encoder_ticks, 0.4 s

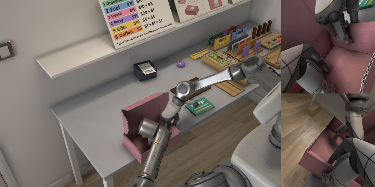R joints 72 46 -96 74 -51 40 109, 621 -99 44, 0 -5 -100, 4 100 -5, 6, tips 16 36 133, 17 69 134, 7 49 70, -11 46 63. L joints 35 20 -45 98 24 -71 26, 642 22 19, 1 0 -100, -85 53 -1, 20, tips 15 -26 134, 16 -77 135, 7 -47 80, -11 -43 71. Torso joints 704. Base. Camera -199 664 1198, 63 -45 -63, -60 -80 -3
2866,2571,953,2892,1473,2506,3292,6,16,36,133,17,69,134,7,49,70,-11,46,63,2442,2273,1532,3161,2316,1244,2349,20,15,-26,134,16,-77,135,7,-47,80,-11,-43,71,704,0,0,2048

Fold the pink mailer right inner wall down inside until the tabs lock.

2818,2585,1003,2886,1515,2511,3227,0,19,65,121,21,44,124,7,48,69,-11,46,62,2425,2272,1525,3142,2305,1271,2344,33,13,-15,136,16,-81,136,7,-47,80,-11,-43,72,703,0,0,2048
